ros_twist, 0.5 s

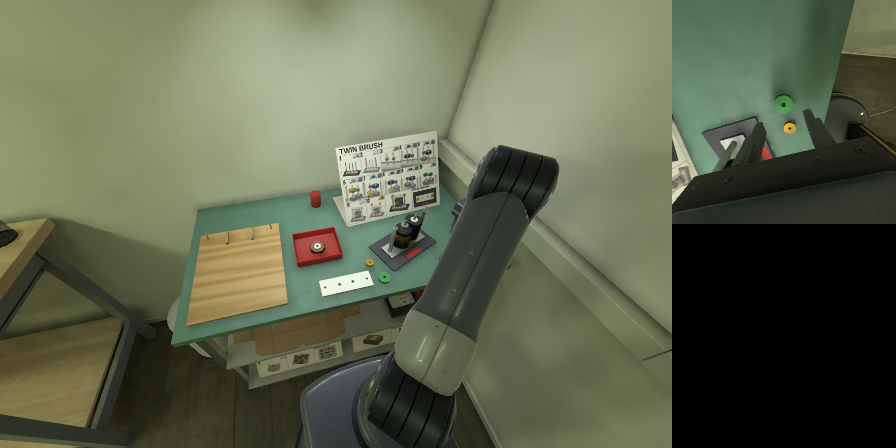R 433 -422 915, -1 0 -100, -95 -33 1, 56. Base. Head -16 46. Camera 18 130 1543, 67 -19 -72, -28 -96 0

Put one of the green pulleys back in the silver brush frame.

twist: {linear: {x: 0.000, y: 0.000, z: -0.073}, angular: {x: 0.00, y: 0.00, z: 0.00}}
gripper: {position: 0.056}
cmd_vel: {linear: {x: 0.000, y: 0.000}, angular: {z: 0.000}}
head: {pan: 0.00, tilt: 0.00}
